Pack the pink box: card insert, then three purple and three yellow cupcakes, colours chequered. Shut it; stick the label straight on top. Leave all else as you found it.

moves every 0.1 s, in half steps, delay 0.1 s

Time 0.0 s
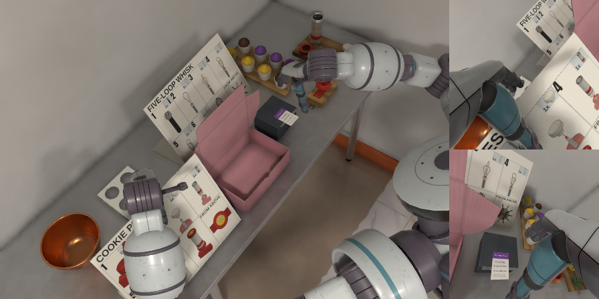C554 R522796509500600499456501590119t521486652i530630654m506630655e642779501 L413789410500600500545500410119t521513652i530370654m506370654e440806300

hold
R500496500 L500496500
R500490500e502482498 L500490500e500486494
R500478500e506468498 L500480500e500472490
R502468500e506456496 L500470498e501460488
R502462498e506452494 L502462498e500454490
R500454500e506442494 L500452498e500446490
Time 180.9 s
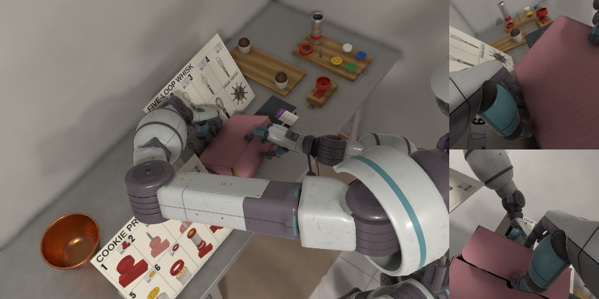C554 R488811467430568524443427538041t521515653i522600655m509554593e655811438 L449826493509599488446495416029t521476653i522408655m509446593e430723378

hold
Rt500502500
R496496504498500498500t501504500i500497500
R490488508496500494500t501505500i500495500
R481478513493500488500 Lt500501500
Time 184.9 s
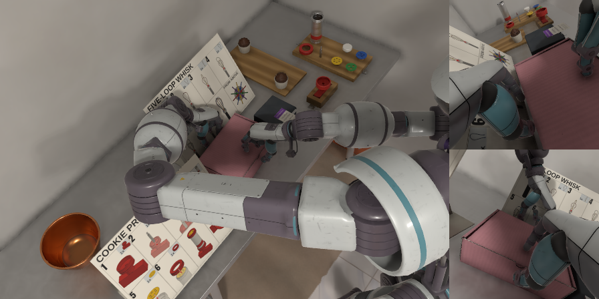C554 R487823468472596498418477553029t521524653i522592655m509555593e638794467 L449826493509599488446495416029t521476653i522408655m509446593e430723378

R508484498t500503500i500496500e506492510 L498484502t500497500i500503500
R518468497502500502500t500505500i501495500e515490513 L496464504t500494500i501506500
R537462512510502508500i501495500e546494506 L498446502498502500500t500490500i501509500
R559472527515506515500t500504500e575504489 L510446494496504498500t500489500i501511500
R574484543521508521500i500497500m500500499e599510475 L531448481494510492500t500490500i501511500
R580486552525510523500t499500500i500499500e608512465 L543448474492512490500t500490500i501511500
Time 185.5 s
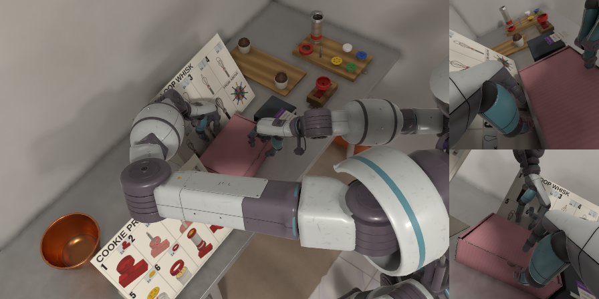C554 R494817470467594504421470553022t521529653i523586655m509555593e646793468 L449818492509599487445495417016t521467653i523416655m509446593e429719377

R580492554527510523500t500501500i500499500e608512455 L541460474492512490500t500491500i500505500
R580492556529510523500i500501500e603514445 L529474481494508492500t500497500i500505500
R578492556529510525500m500500501e599516434 L517486489t500496500i500503500
R578494554529512525500e592520424 L506496496t500499499m500500499
R578494554529512525500e580526410 Lt501494498i501506498m500500497
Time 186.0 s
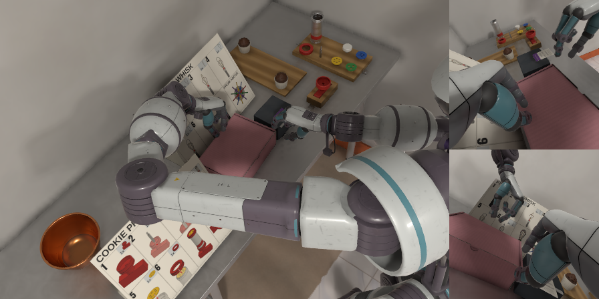C554 R511813483452584524432447550020t521530653i523585655m509555592e672796457 L457809487515597483438495422001t521457653i524426655m509446593e428715374

R578492556527510525500 Lt500499500i500501500m499500500
R572494551525510523500 Lt500498500i500503499m500501500
R564498545523510519500 Lt500495499i501505499m500500497
R549500532519508515500 Lt500501501i500499501m500500501
R535502524514506511500 Lt500499500i500499500m500500501
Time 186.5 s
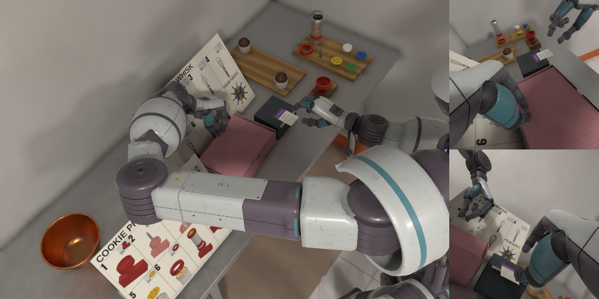C554 R530810498439564547451423540020t521530653i523586655m509554593e687802434 L458808487515597482438495422000t522453652i525432654m508446591e428715374

R517502513508504506500 Lt499503501i499496501m500500503
R506502506
hold
Lt500501500
hold
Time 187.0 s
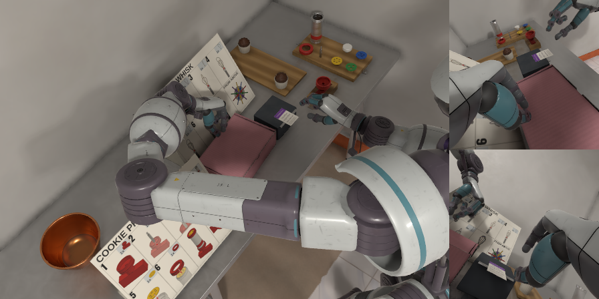C554 R534810502437557552456418537020t521530653i523586655m509554593e687807422 L458808487515597482438495422000t521454653i524429655m508446593e428715374

R494508496
R487522487500498500500e485512481
R477538483e472522467
R471548485e458528456
R464546494
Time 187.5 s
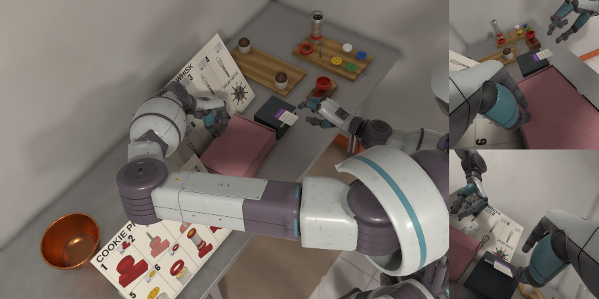C554 R532814500437558552455418536020t521530653i523586655m509554593e684809418 L458809487515597482438495422000t521455653i524429655m508446593e428716374

R467536511
R473528519
R477524521
R483518515
hold
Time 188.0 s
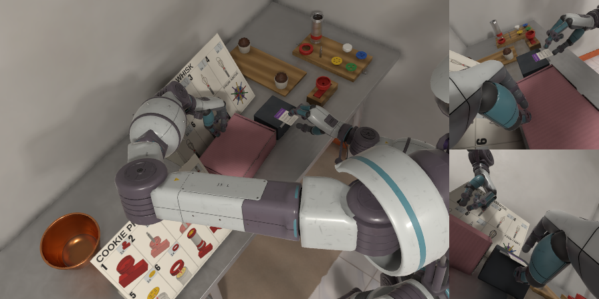C554 R524823502436557552455418536020t521530653i523586655m509554593e672815412 L458808487515597482438495422000t521455653i524429655m508446593e428715374

hold
hold
hold
Rt500502500i500499500
Rt500505500i500495500
hold
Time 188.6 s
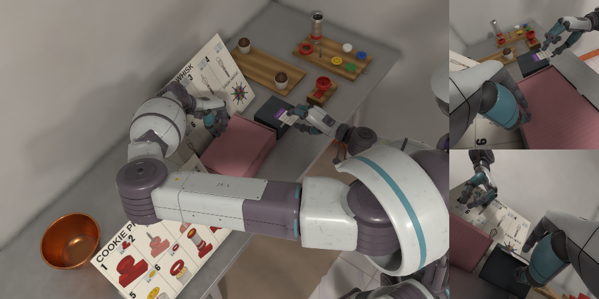C554 R523824502436557552455418536020t521530653i523586655m509554593e670815411 L458808487515597482438495422000t521455653i524429655m508446593e428715374

Rt500505500i500495500
Rt500504500i501495500
Rt500504500i501495500
Rt500504500i501495500
Rt500504500i500495500
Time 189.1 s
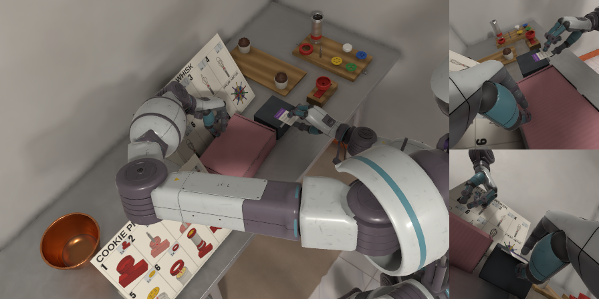C554 R523824502436557552455418536009t522537653i524578655m509554593e670815411 L458808487515597482438495422000t521455653i524429655m508446593e428715374

Rt500504500i500495500
Rt499504500i500495500
Rt500504500i501495500
Rt500504500i501495500
Rt500505500i501495500
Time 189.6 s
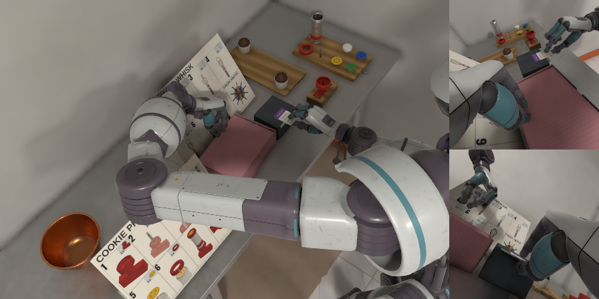C554 R523824502436557552455418536000t521543653i524571655m509554593e670815411 L458808487515597482438495422000t521455653i524429655m508446593e428715374

Rt500505500i501495500
Rt500505500i500499500
Rt500502499i500497499m500500499
R498500502t501505498i501493497m500500497
R498488502t501507497i502489496m500499496
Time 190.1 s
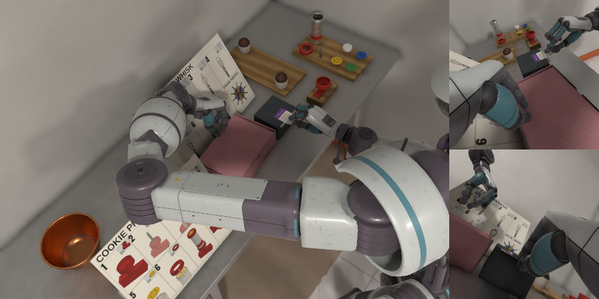C554 R523824502436557552455418536000t521548654i525568656m509555593e670815411 L458808487515597482438495422000t521455653i524429655m508446593e428715374

R500476500m500499496
R502468498t500508498m500500496
R502466498t500507498m500500496
R500464500m500500496
R494462496500498500500m500500496e518480549
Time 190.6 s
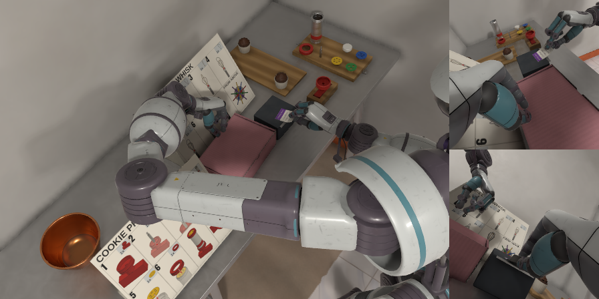C554 R523818503437557552455418536000t522550653i526565655m509554587e674813418 L458808487515597482438495422000t521455653i524429655m508446593e428716374

R481458487e510480552
R461454476500496500500m500500496
R436462459500494500500
R414476446500494500500m500501497
R403488437500494500500e425518511
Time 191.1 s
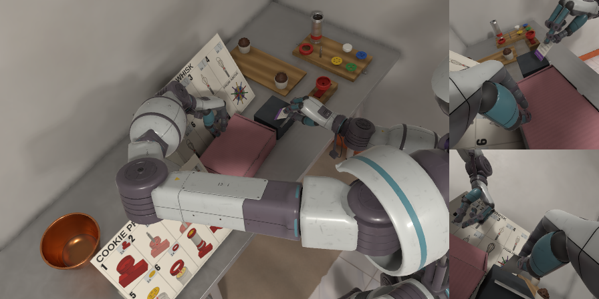C554 R516808498435557550455418535000t522550653i526565655m509554581e673809430 L458808487515597482438495422000t521455653i524429655m508446593e428715374

R401496439500492500500e420518504
R403504441500492500500t501507498m500501499e420516498
R403504439500492500500e416516490
R409504442500494500500e420512488
R418502448498494500500
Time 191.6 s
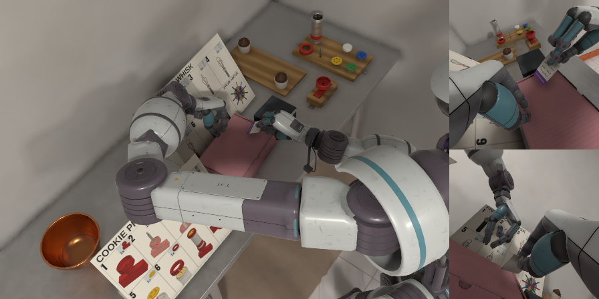C554 R491807483433557547453418532000t522550653i526565655m509556579e653814430 L458808487515597482438495422000t521455653i524429655m508446593e428715374

R438502459
R457502472500496500500
R479502485
hold
hold
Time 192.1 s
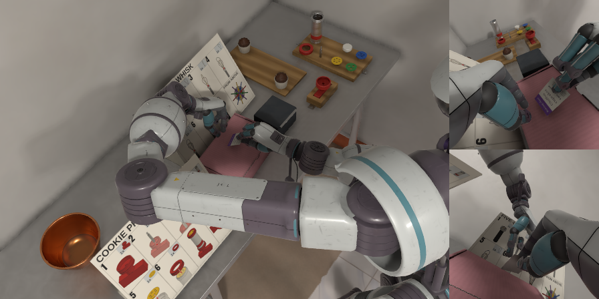C554 R477808473431557545452418530000t522550653i526565655m509556579e640816426 L458809487515597482438495422000t521455653i524429655m508446593e428715374

hold
hold
R498502500498502504500
R498506502498504508500
R498510502495506512500
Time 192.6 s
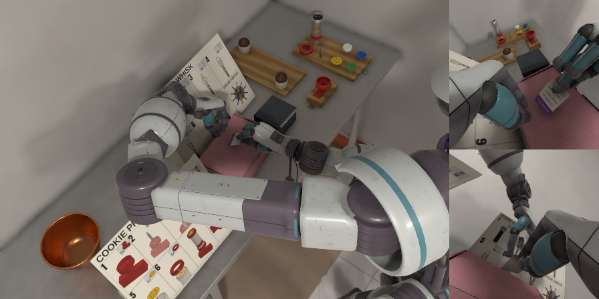C554 R477807474431557544452418531000t522550653i526565655m509556579e640816426 L458808487515597482438495422000t521455653i524429655m508446593e428715374

R498512504495508516500e474520413
R498516502495508518500e470518407
R498518502495510518500e470512417
R496516504495510518500e475506441
R496512502495508516500e481502467 L502502500
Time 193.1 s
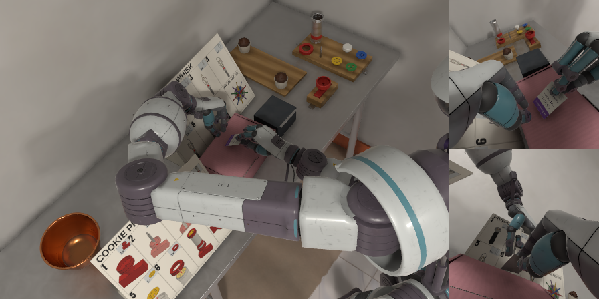C554 R476811474427550546465414537000t522550653i526565655m509556579e634820407 L458809487515597482438495422000t521455653i524429655m508446593e428716374

R496514502495506512500e494500498 L512512493
R498516500498504510500e503500520 L525522487
R500516502e507498526 L531528483500502500500
R500520502500502502500e507498518 L531530483
R498518500t502507498 L523526487
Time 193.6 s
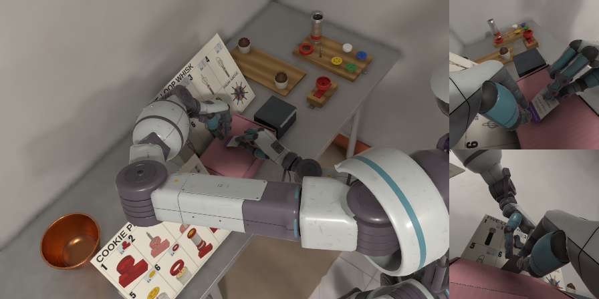C554 R475814475424544548476412541000t522550653i526565655m509556579e633820406 L462812485515597482438495422000t521455653i524429655m508446593e428717373

R500518500 L512524493
L506526494
L504522496
R500500500 L504520498
R500502500 L504522496
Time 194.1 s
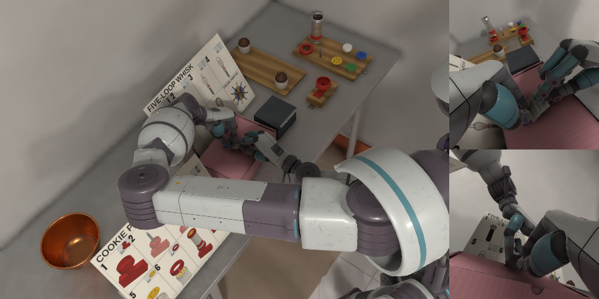C554 R475817475424543549476412542000t522550653i526565655m509556579e633820408 L465818483515597482437495422000t521455653i524430655m508446593e428719373

hold
hold
Li499497501
hold
hold
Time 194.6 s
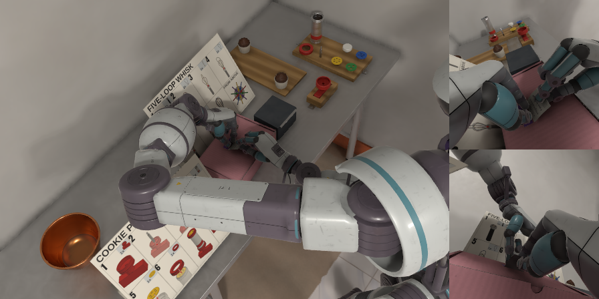C554 R476817474424544549476412542000t522550653i526565655m509556579e634820408 L466818483515597483437496422000t521455653i525431654m508446593e428720373

Rt501503499i500496499 Li499496501
Rt501500500i500499500
Rt500499500i500501500 Li499495502
Rt500499500 Lt501499501
Rt500499500i500501500 Li499494502
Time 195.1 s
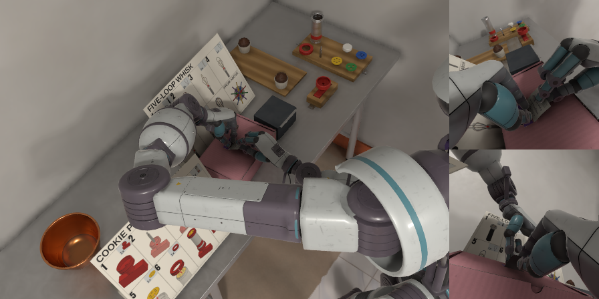C554 R476817474424544549476412542000t522549653i525566655m509556579e634820408 L466818483515597483437496422000t521455653i525431654m508446593e428720373

Rt500498500i500501500 L500520496
Rt500494500i499505500m500500501 Li499493501
Rt500491500i499507500m500499506 Lt501500500
Rt501490500i499507500m500498509
Rt501492500m500499509 Li499493502
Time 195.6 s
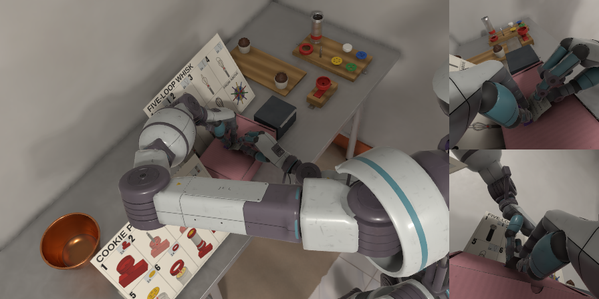C554 R476817474424544549476412542000t521544653i525571655m509556581e633820408 L465818483515597482437495422000t521454654i524430655m508446593e428720373

Rt501494501m500501505 Lt501501500
Rt502497501i499501500m500500505
R498500502
R498500504 Li499492502
R500500504t502499501
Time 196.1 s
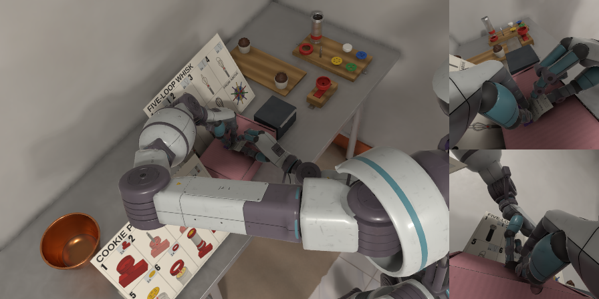C554 R476817475424544549476412542007t520538653i524575655m509555591e633820408 L465818483515597482437495422000t521454653i525431655m508446593e428720373

R502498502t502500501 Lt501501500i499491502
R504496498
R506496496t501501500
R506498496t501502500 Li498490502
R510498494t501504499
